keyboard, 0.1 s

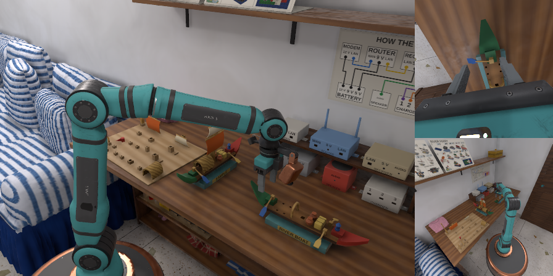R 200 686 925, 1 100 0, 66 -1 75, 62. Base. Camera 1609, 0 48 88, 100 1 0

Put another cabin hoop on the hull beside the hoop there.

> a21 w11
